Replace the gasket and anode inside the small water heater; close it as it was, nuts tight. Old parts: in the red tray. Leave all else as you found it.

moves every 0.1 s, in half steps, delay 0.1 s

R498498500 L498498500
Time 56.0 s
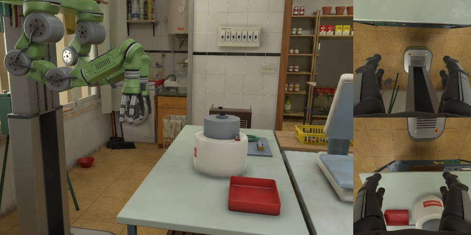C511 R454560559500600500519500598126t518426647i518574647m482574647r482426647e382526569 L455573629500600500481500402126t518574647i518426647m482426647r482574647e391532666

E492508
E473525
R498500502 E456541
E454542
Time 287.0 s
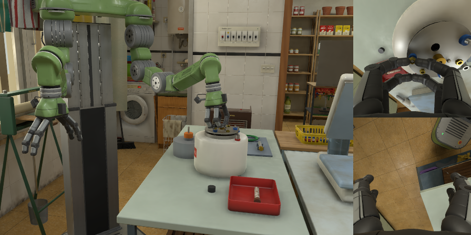C511 R403568486499600499549501587126t519414639i518586640m482586639r482414639e384531557 L539572559518598493538500593008t518512630i518488631m482494629r482506629e482533621

L504502518500392500500
L500500518500394500500
L498498518500394500500
L496494519500394500500
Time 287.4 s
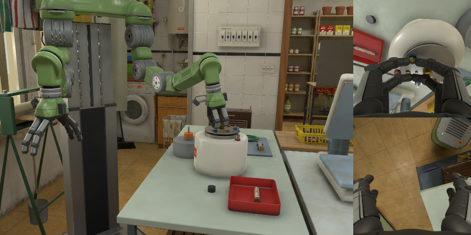C511 R403568486499600499549501587126t519414639i518586640m482586639r482414639e384531557 L539572563518598507461500592008t518512630i518488631m482494629r482506629e483532617

L492490517500394500500
L491486513500406500500
L491482511500424500500
L493486509500452500500t500497499i500508496
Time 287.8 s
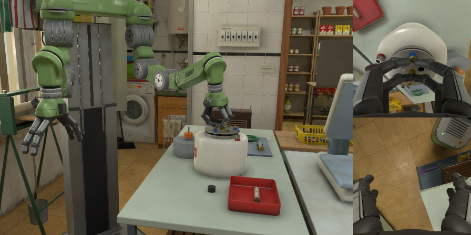C511 R404568486499600499549501587126t519414639i518586640m482586639r482414639e384531557 L538570565510598517414500552001t518509628i518492629m482494629r482506629e485529614

L496492504m500506497r500494497
Lt500501503i500498503m500500501r500500501
Lt500497502i500501502m500502501r500498501
Li500502502
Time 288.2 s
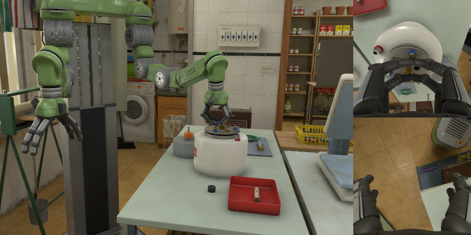C511 R403568486499600499549501587126t519414639i518586640m482586639r482414639e384531557 L537569565508598518408500539000t518508630i518494630m482493631r482507631e486527613

L498498502500500500500t500502501i500496501m500496500r500503500
L498498504t500509500i500490500m500491499r500509499
Lt500511499i500489499m500489499r500511499
Lr500509500
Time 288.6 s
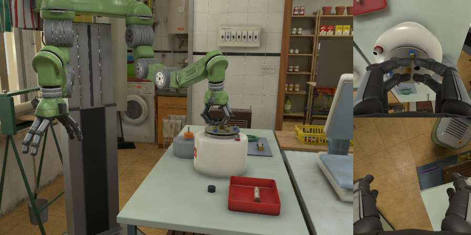C511 R403568486499600499549501587126t519414639i518586640m482586639r482414639e384531557 L537569565508598518408500538012t518514631i518487631m482487630r482513630e486527613

hold
Lt500501500i500498500
hold
hold
L498496502500502500500
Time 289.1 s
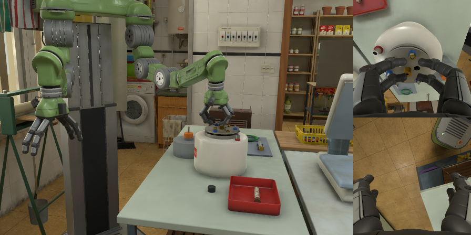C511 R403568486499600499549501587126t519414639i518586640m482586639r482414639e384531557 L537569565508598518408500539020t518518630i518482630m482482630r482518631e486527613

L498490502500514500500
L496482502500530500500
L494484503500558500500
L494492503500582500500
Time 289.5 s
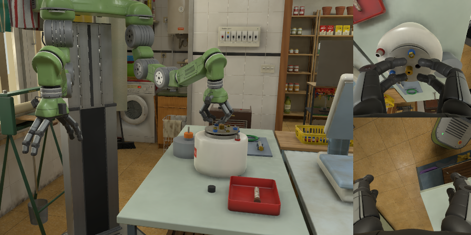C511 R403568486499600499549501587126t519414639i518586640m482586639r482414639e384531557 L537566565512598516419500559020t518518630i518482630m482482631r482518631e485527614

L492498503500598500500
L492498503500608500500
L494498503500610500500
L494498503500610500500
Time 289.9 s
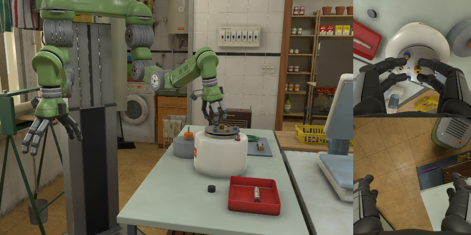C511 R403568486499600499549501587126t519414639i518586640m482586639r482414639e384531557 L536566565519598503483500599020t518518630i518482630m482482631r482518631e480532621

L494500503500612500500
L496500502500612502500
L496498502500610500500
L496498502500610500500
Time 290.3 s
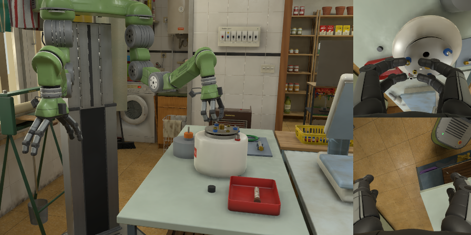C511 R403568486499600499549501587126t519414639i518586640m482586639r482414639e384531557 L535566564515598488561500579020t518518630i518482630m482482631r482518631e479533626

L496498500500612500500
L496498500500612500500
L496498500500612500500
L496496500500612500500
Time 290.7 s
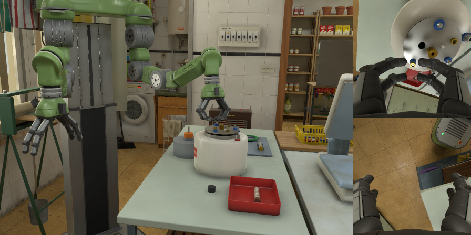C511 R403568486499600499549501587126t519414639i518586640m482586639r482414639e384531557 L534566564501598481600500509020t518518630i518482630m482482631r482518631e481529628

L496496500500612498500
L496498498500612498500
L496498498500610500500
L496498498500610500500
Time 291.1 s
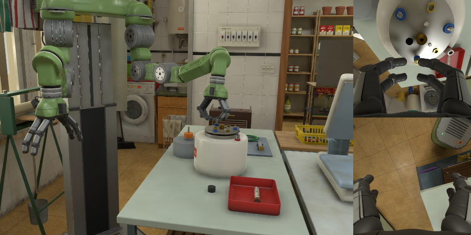C511 R403568486499600499549501587126t519414639i518586640m482586639r482414639e384531557 L533566563487598486574501433020t518518630i518482630m482482631r482518631e486520625

L496498498498612500500
L494498499498612500500e519460468
L494496499500604498500e513478469
L494498499500590498500e509488471
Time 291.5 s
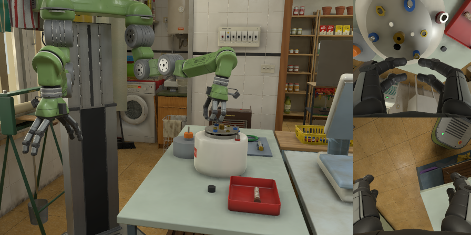C511 R404568486499600499549501587126t519414639i518586640m482586639r482414639e384531557 L532565563481598500503500400020t518518630i518482630m482482631r482518631e490512618

L496506498500566500500
L496514500500542500500e503504488
L498512502498520500500
hold
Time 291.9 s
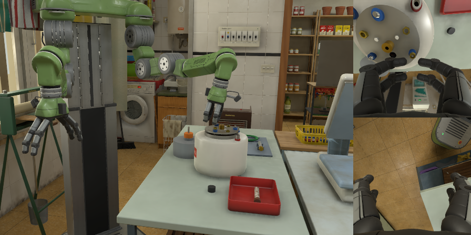C511 R403568486499600499549501587126t519414639i518586640m482586639r482414639e384531557 L531568562481598506469500405020t518518630i518482630m482482631r482518631e490512616

hold
L498500504
hold
L498508502500492498500
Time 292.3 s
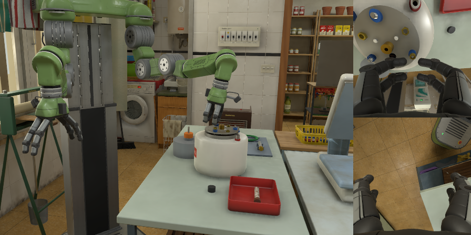C511 R403568486499600499549501587126t519414639i518586640m482586639r482414639e384531557 L531568563481598506469500405020t518518630i518482630m482482631r482518631e490512616

L496516502502486498500
L496520502502488500500
L498518502
hold
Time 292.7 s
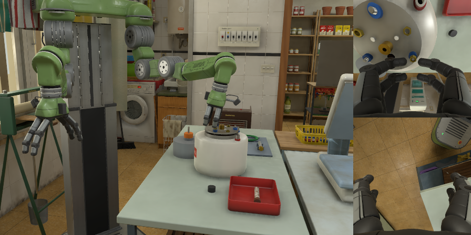C511 R403568486499600499549501587126t519414639i518586640m482586639r482414639e384531557 L531572562482598505476501403020t518518630i518482630m482482631r482518631e490515616

L498502502
hold
hold
Lt500494500i500505500m500505500r500495500
hold
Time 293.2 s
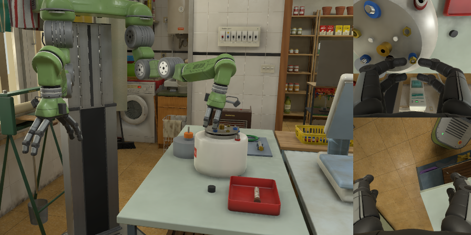C511 R403568486499600499549501587126t519414639i518586640m482586639r482414639e384531557 L531572562482598505476501403020t518518630i518482630m482482631r482518631e490516616

Li500505500m500505500r500495500
Lt500502500i500505500m500505500r500495500
Li500505500m500505500r500495500
Li500499500m500505500r500495500
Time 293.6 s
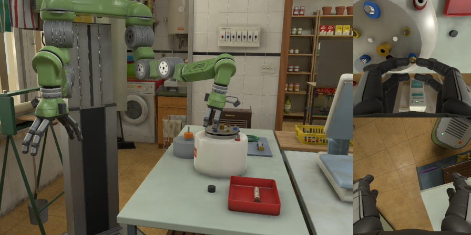C511 R403568486499600499549501587126t519414639i518586640m482586639r482414639e384531557 L531572562482598505476501403011t518515631i518488631m482489631r482511631e490516616

Li500499500m500505500r500495500
Lm500505500r500495500
Lt500497500i500504499m500502499r500498499
Lt500495498i500508497m500504497r500496497
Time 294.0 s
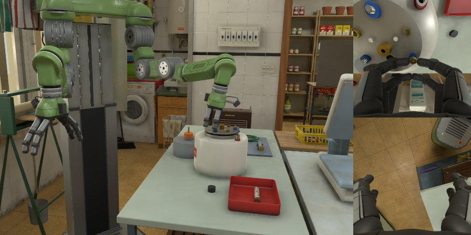C511 R404568486499600499549501587126t519414639i518586640m482586639r482414639e384531557 L531572562482598505476501403012t518516631i518488631m482493631r482507631e490516616

Lt500494500i500501500m500503499r500497499
Lt500498499i500501499m500502499r500498499
Lt500497499i500504498m500505498r500495498
Lt500496497i500507496m500507496r500493496
L500500502500490500500
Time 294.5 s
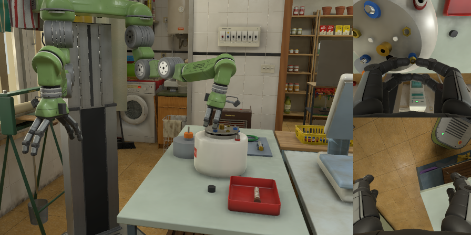C511 R403568486499600499549501587126t519414639i518586640m482586639r482414639e384531557 L531572562482598505476501403008t518513630i518489630m482494630r482506631e490516616

L500500498498468500500t500496498i500508496r500493496
L499500494498440498500i500507497
L501500492500412498500
L503500490500394500500
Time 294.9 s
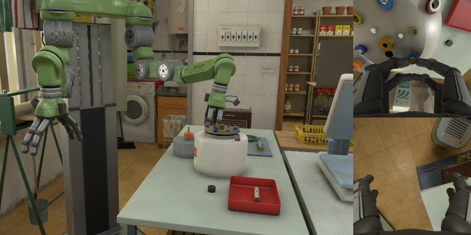C511 R403568486499600499549501587126t519414639i518586640m482586639r482414639e384531557 L531572560482598497517500401009t518513631i518488631m482494630r482506630e489521618

L505500489498388502500
L505500491498386502500
L507500491500386500500
L509500493500388500500
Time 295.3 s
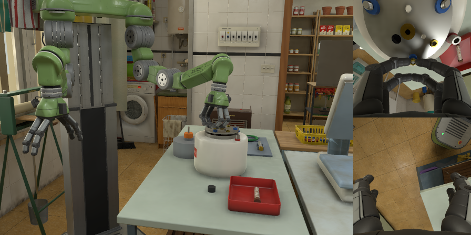C511 R404568486499600499549501587126t519414639i518586640m482586639r482414639e384531557 L533572558490598485584500446008t518513630i518489631m482494630r482506630e487531621

L512502495498388500500
L512502497498388500500
L514500499500388500500
L516500500500386500500
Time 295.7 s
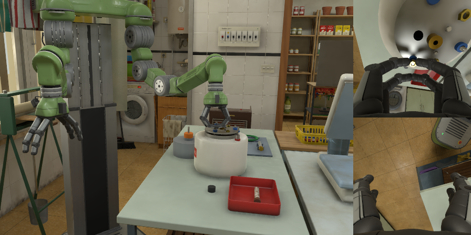C511 R403567486499600499549501587126t519414639i518586640m482586639r482414639e384531557 L536572558503598481599500515008t518513630i518489630m482494630r482506630e485537622

L516498500500386498500
L516498502500388498500t500497499m500507497
L519496506500388498500r500493496
L519494508500388498500
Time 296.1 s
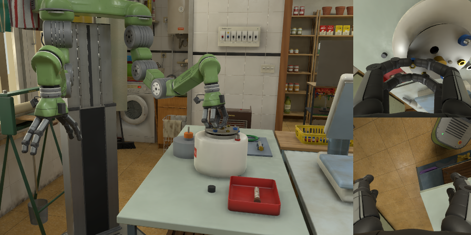C511 R403568486500600499549501587126t519414639i518586640m482586639r482414639e384531556 L537573560516598491547500588000t518509629i518493628m482494631r482506630e482540620

L517492512500386498500t500498499i500504499m500508496r500492496
L516488516500386498500
L514486517500404498500
L513488513500448498500
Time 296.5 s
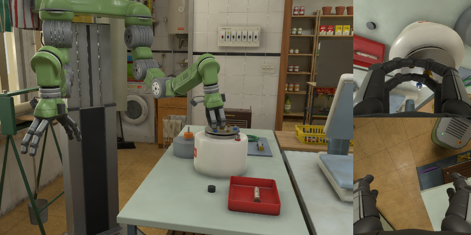C511 R403568485500600499549501587126t519414639i518586640m482586639r482414639e384531556 L537572562518598506470500596000t518508629i518495628m482495631r482506631e483538616

L513490509500484498500i500502499
Li500502499
Lt500500501i500499501m500505498r500495498
Lm500504498
